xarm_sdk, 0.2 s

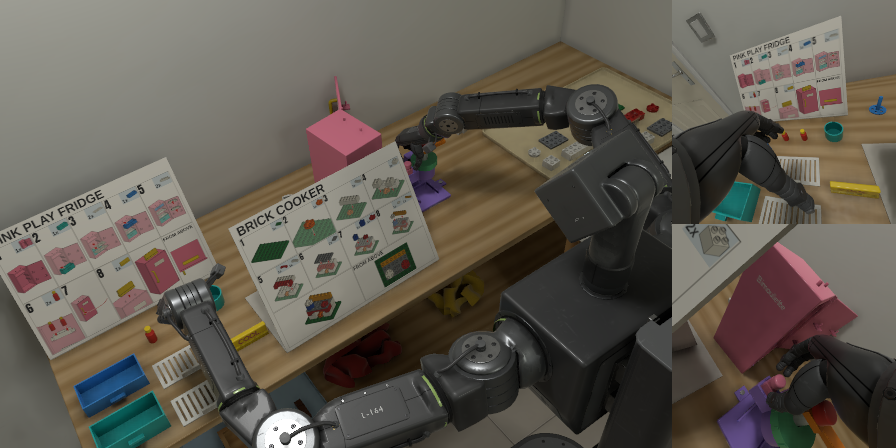R 691 -106 139, 3 4 -100, 93 37 5, 30, tips 12 18 104, 20 60 105, 5 61 105, -8 34 55, -18 33 50. L 547 513 191, 17 -31 -94, -86 -52 1, 81, tips 13 10 103, 18 -89 104, 3 -90 105, -11 -90 102, -24 -88 86. Base. Camera -315 614 1178, 64 -32 -70, -54 -84 -10
right.set_servo_cartesian([691.3, -105.8, 139.2, 177.4, -1.2, 111.8])
right.set_gripper_position(313)
right.move_thumb(12.5, 18.2, 104.3)
right.move_index(19.7, 60.4, 105.4)
right.move_middle(4.9, 60.5, 105.4)
right.move_ring(-8.0, 33.7, 55.0)
right.move_little(-17.7, 32.6, 49.9)
left.set_servo_cartesian([547.4, 513.5, 190.8, 179.4, -20.6, -58.8])
left.set_gripper_position(850)
left.move_thumb(12.7, 10.3, 103.3)
left.move_index(17.7, -89.0, 104.3)
left.move_middle(3.4, -89.5, 105.2)
left.move_ring(-10.5, -90.1, 102.1)
left.move_little(-23.6, -87.9, 85.7)
base.move(0.0, 0.0, 0.0)

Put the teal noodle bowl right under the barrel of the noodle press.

right.set_servo_cartesian([691.1, -105.7, 139.5, 177.4, -1.2, 111.8])
right.set_gripper_position(318)
right.move_thumb(12.5, 18.1, 104.7)
right.move_index(19.6, 60.8, 105.3)
right.move_ring(-8.0, 33.8, 55.1)
right.move_little(-17.5, 32.6, 50.0)
left.set_servo_cartesian([553.4, 509.3, 190.5, 179.9, -20.1, -59.4])
base.move(0.1, 0.0, 0.0)
